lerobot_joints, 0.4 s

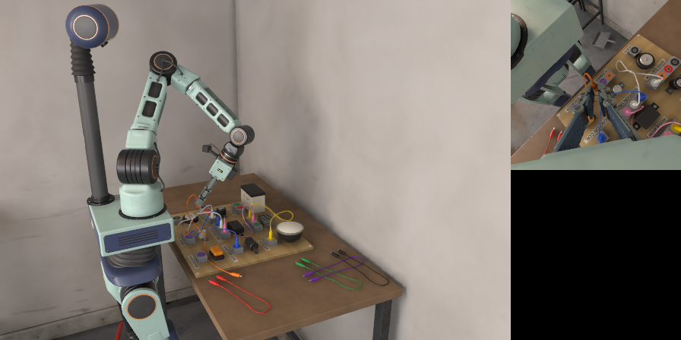R joints -61 43 -75 133 -134 -82 -16, 247 71 194, -45 29 -84, 54 84 0, 10. Torso joints 450. Base. Camera -218 -1410 873, 39 85 -35, 91 -42 -1
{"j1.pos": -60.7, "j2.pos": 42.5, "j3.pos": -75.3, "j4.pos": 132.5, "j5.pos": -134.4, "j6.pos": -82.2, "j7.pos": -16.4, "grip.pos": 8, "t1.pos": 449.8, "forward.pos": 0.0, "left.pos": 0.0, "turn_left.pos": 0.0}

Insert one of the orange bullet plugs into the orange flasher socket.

{"j1.pos": -59.8, "j2.pos": 51.1, "j3.pos": -60.7, "j4.pos": 133.2, "j5.pos": -121.2, "j6.pos": -79.9, "j7.pos": -17.2, "grip.pos": 0, "t1.pos": 450.2, "forward.pos": 0.0, "left.pos": 0.1, "turn_left.pos": 0.0}
